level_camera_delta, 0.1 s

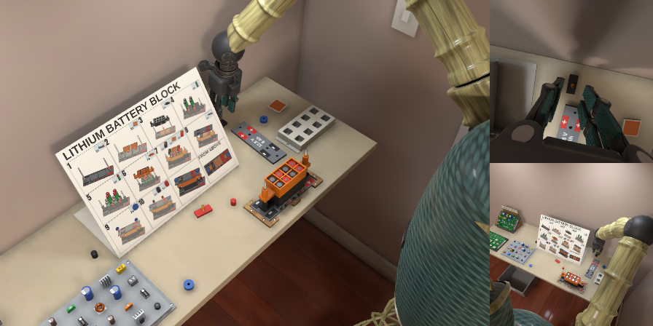R -69 1043 1152, -11 99 11, 75 1 66, 36. Camera 1964, 0 75 67, 100 0 0

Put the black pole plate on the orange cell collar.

R488504513502490501500
